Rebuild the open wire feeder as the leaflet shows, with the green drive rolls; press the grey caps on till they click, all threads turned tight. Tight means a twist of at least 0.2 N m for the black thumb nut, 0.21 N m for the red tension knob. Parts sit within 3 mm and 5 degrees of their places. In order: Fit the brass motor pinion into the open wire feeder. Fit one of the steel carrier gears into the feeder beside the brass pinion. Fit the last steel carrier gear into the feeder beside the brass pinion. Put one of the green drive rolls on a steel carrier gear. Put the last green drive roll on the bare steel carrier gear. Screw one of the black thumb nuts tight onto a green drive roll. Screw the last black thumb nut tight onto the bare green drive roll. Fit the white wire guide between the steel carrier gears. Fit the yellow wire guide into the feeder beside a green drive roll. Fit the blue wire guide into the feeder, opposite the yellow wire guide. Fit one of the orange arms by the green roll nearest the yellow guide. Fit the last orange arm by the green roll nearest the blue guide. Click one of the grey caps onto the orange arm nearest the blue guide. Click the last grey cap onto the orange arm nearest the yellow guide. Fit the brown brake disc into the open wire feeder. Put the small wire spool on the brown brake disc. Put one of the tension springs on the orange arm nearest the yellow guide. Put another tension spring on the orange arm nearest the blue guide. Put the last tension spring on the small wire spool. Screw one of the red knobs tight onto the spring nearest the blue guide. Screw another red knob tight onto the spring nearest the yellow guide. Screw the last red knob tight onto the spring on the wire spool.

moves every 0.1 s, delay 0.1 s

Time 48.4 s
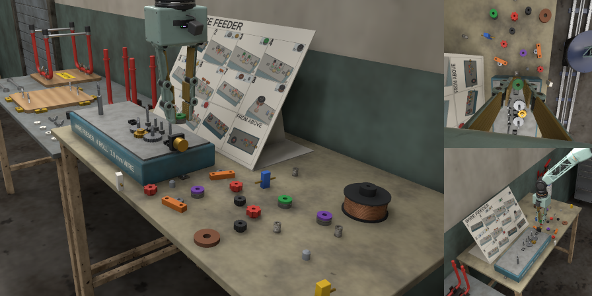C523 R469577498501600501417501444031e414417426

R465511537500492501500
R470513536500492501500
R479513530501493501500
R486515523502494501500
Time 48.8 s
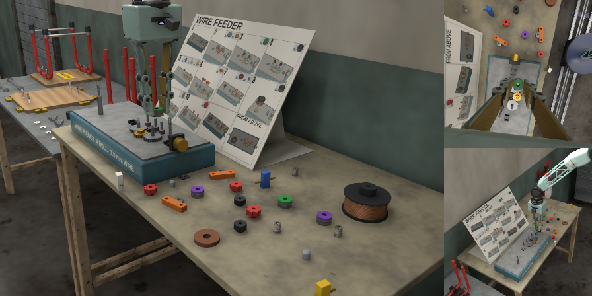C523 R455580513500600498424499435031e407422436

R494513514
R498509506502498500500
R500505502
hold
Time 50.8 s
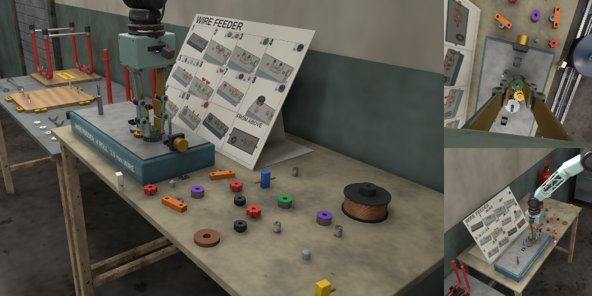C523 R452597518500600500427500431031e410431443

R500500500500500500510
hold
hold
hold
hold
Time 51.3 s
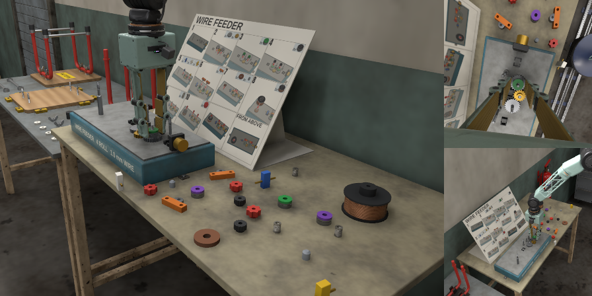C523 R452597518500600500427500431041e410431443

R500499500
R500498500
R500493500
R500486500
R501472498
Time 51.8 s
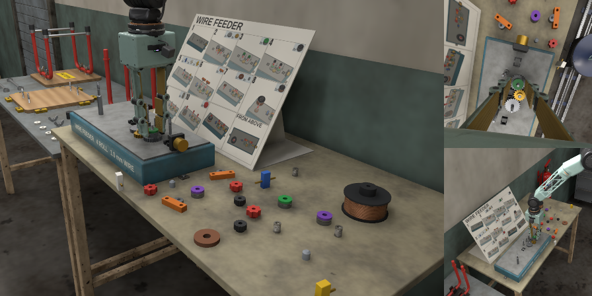C523 R452595518500600500427500431041e409429442

R503461496
R510457487500501500500
R518463477500502501500
R528478467499503501500
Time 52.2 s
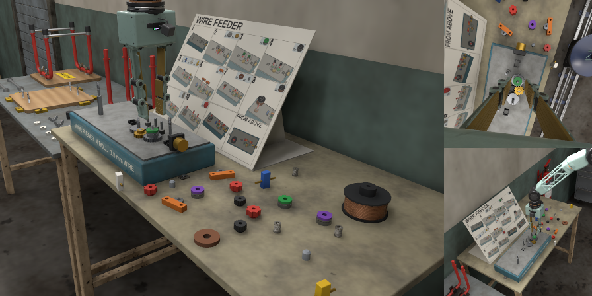C523 R455579514501600501427501432041e408419433

R535493462499503501509
R540506463499503501500
R542512464499503500500
R542517467
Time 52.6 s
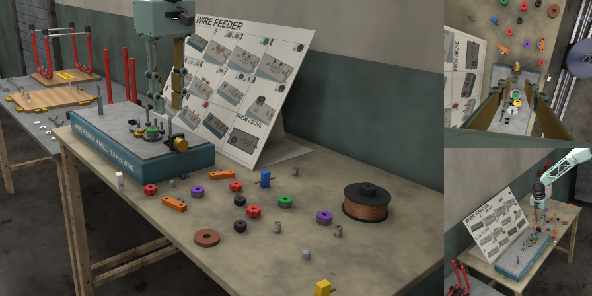C523 R473577497499600501424500435050e417418424

R542519468499502499500
R543519469499502499500
R544519471499502499500
R545519472499502499500
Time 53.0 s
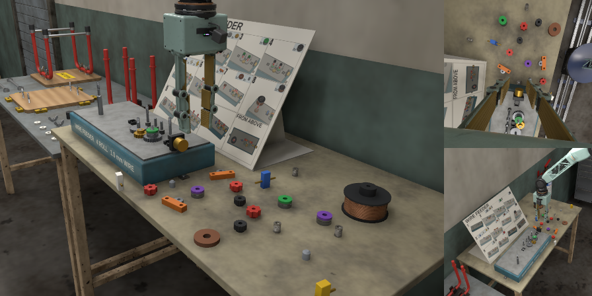C523 R488584486499600500422499437050e430423420

R545519473500502498500
R545520474500502498500
R546518475500502498500
R547519476499502498500
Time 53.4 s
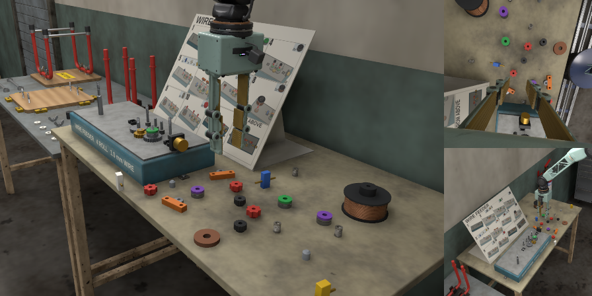C523 R510593474498600500420499440050e444431416

R547519476500502498500
R544520478
R540520480500501498500
R532520485500501498500
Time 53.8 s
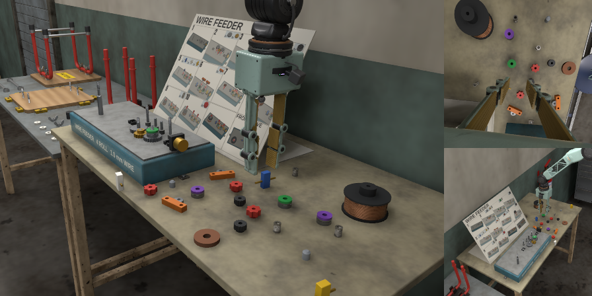C523 R529601465498600500419499441050e456441412

R524519490500501498500
R514515495
R506511498
R501505500
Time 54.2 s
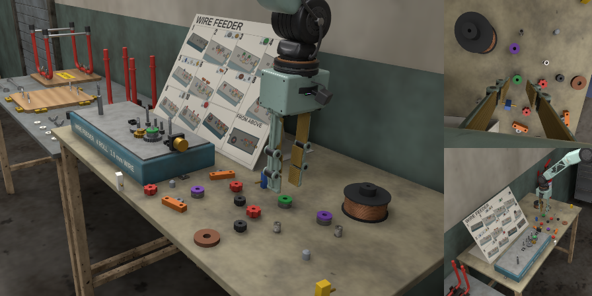C523 R536608462498600500419499442050e462448411

R500502500
hold
hold
R500505500
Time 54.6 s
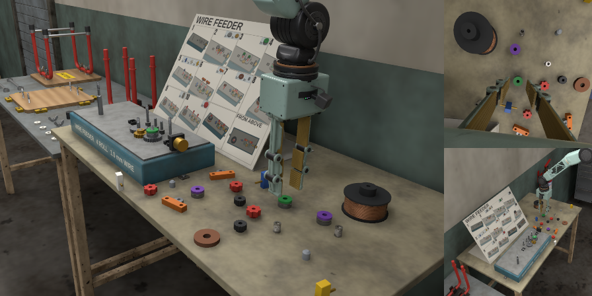C523 R536608462500600500419500442050e461447411

R500510500
R500516501
R500518501
R500515500
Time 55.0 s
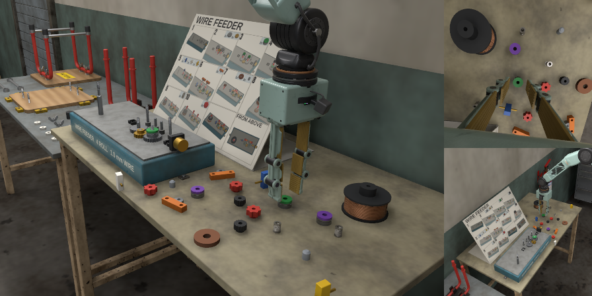C523 R536613462500600500419500442050e463451412

R500510500
hold
R500502500
hold
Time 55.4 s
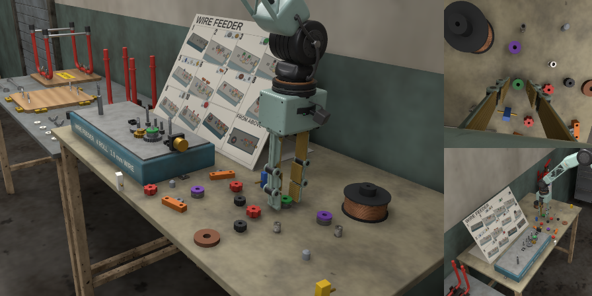C523 R536617462500600500419500442050e464453413

hold
R500500500500500500460
R500500500500500500460
R500500500500500500460
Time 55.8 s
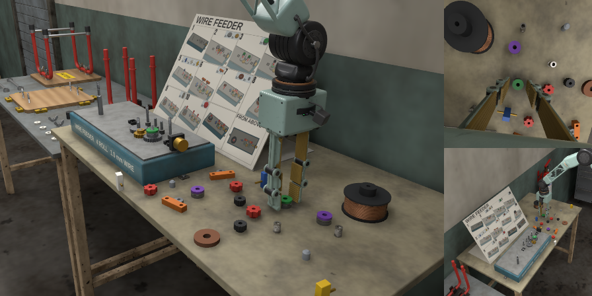C523 R536617462500600500419500442040e464452413

R500500500500500500460
R500500500500500500467
hold
hold
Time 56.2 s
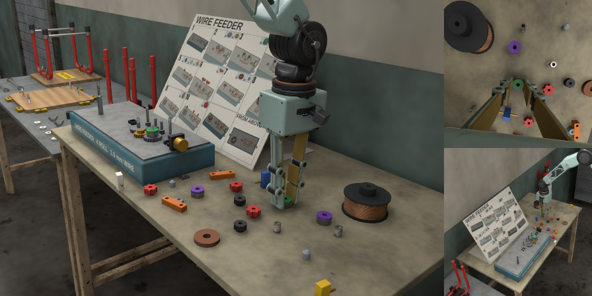C523 R536617462500600500419500442031e464453413

hold
R500493500
R499484501
R497469502
R494458505
R487451510
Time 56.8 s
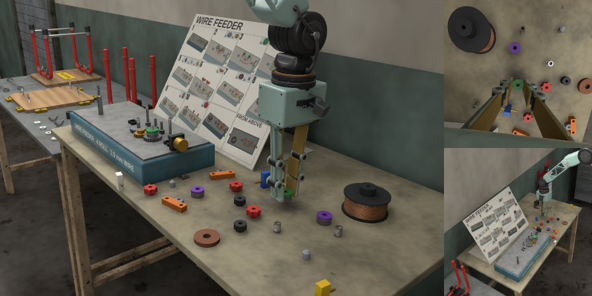C523 R535608463501600501419501442031e460445411

R481451516499501501500
R472457522
R466463526
R461472530
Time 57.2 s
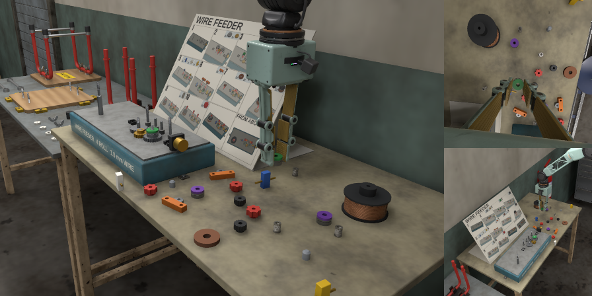C523 R526589470501600501418501443031e448433412

R458478533
R456486534
R455491535
R455496535500501501500
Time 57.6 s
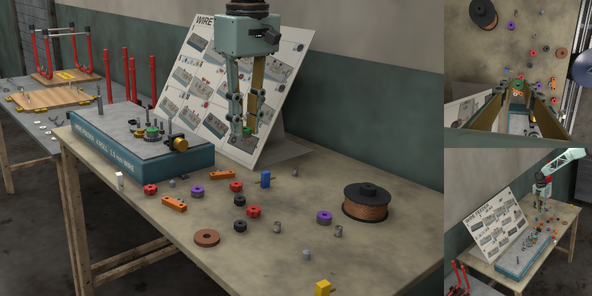C523 R508580483501600500418501443031e435426419

R454499536
R454500536
R455500535
R455500535
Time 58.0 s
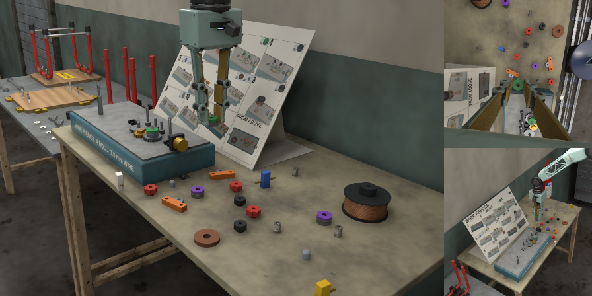C523 R488580498501600499417501444031e424425427

R455501535
R455501536501501501500
R454501536
R454500535
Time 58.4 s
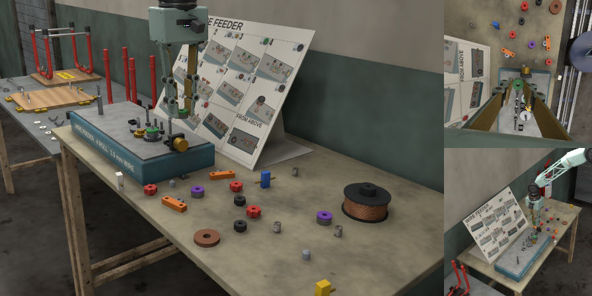C523 R469580512501600499417501444031e413425435

R455501535
R457502534
R459504532
R466507525501501501500
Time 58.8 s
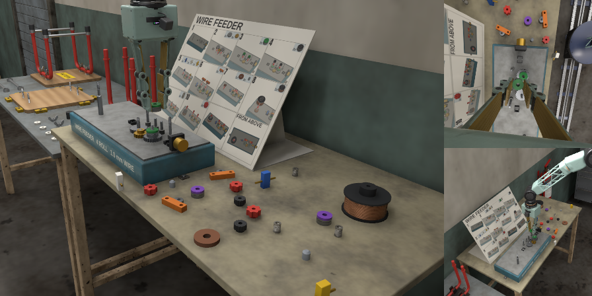C523 R450581526501600499417500445031e403427444

R475509519
R486510511
R494509505
R498505501
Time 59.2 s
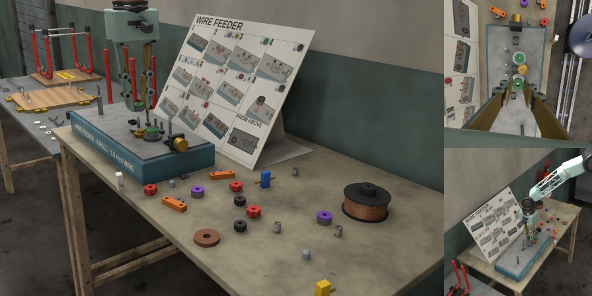C523 R440585533501600499416500445031e400430448

R500502500
hold
hold
R500502501
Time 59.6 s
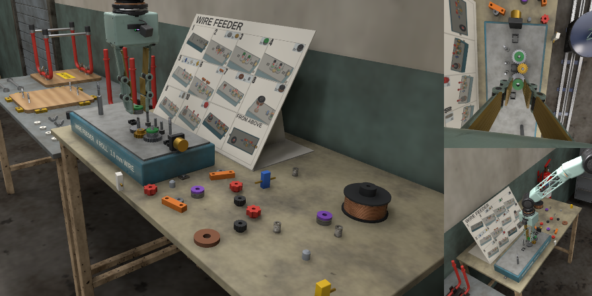C523 R440586533500600500416500445031e400430448

R500504501
R500506500
R500507500
R500510500
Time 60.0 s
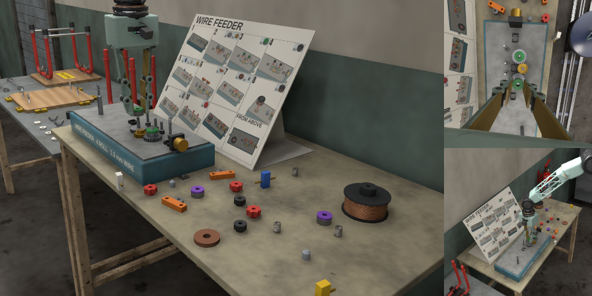C523 R440588533500600500416500445031e400431449

R500514500
R500516499
R500516500
R500512500
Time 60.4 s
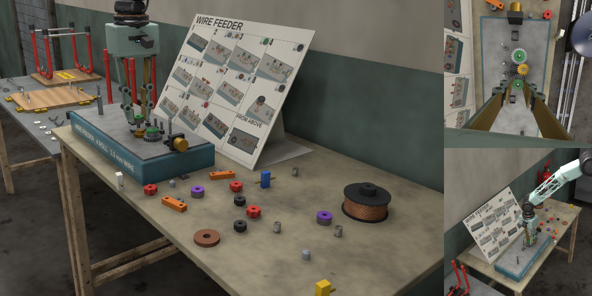C523 R440595533500600500416500445031e401435451

R500508500
hold
hold
R500500500
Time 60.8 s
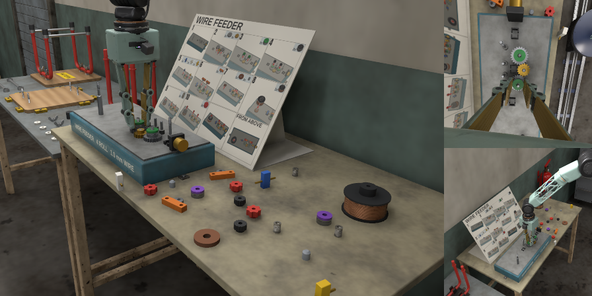C523 R440597533500600500416500445031e402436452

hold
R500500500500500500510
hold
hold
hold
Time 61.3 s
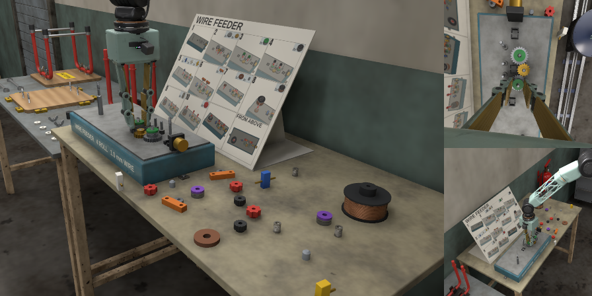C523 R440597533500600500416500445041e402436452

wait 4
R500498500
R500493500
R500486499
R503475497500499500500
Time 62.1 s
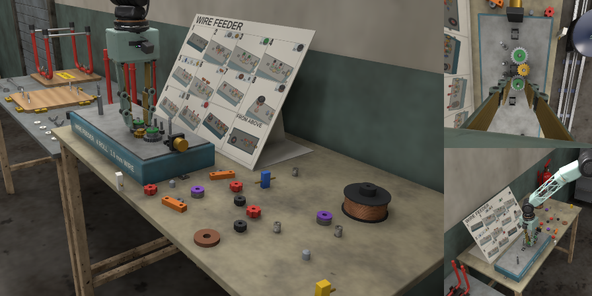C523 R440595533500600500416500445041e401434450

R507465493500498500500
R517463483500496501500
R526470472499493501500
R533484465499491501500
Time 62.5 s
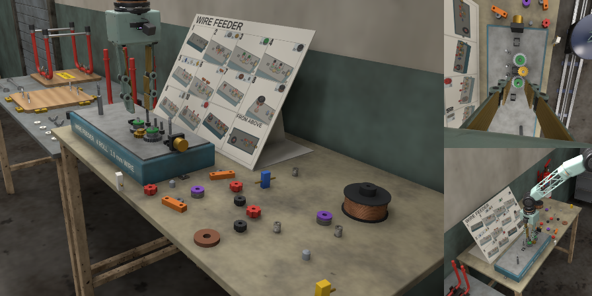C523 R447580527500600501420500440041e403425442

R535495463499491500500
R537505462499491500500
R537510461499491500500
R537512461499491500500
